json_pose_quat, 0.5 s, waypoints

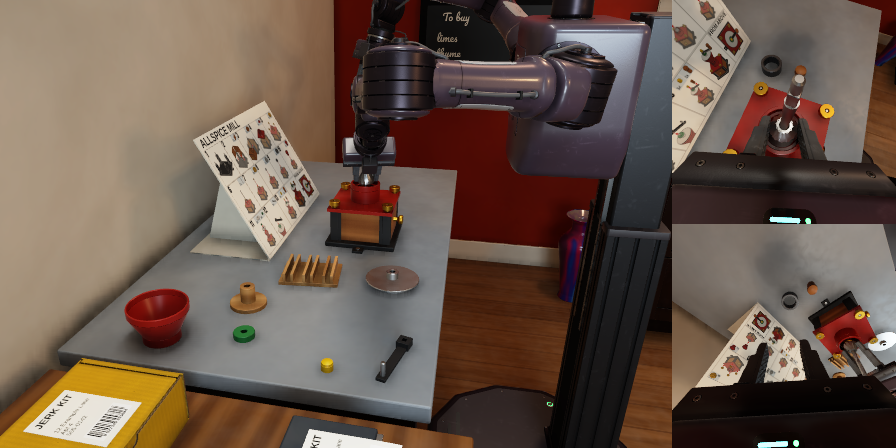R 479 -296 302, 24 20 -95, -79 60 -7, 40. L 437 -61 152, 15 -63 -76, -97 -24 0, 34. Base. Camera 252 1127 553, 19 -90 -40, -98 -21 -1
{"right": {"position": [0.479, -0.296, 0.302], "rotation": [0.153, -0.444, 0.882, 0.037], "gripper": 0.040}, "left": {"position": [0.437, -0.061, 0.152], "rotation": [0.214, 0.739, -0.580, 0.269], "gripper": 0.034}, "base": [0.000, 0.000, 0.000]}

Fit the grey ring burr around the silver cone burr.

{"right": {"rotation": [0.153, -0.444, 0.882, 0.036]}, "left": {"position": [0.436, -0.060, 0.152], "rotation": [0.214, 0.738, -0.580, 0.270], "gripper": 0.049}}
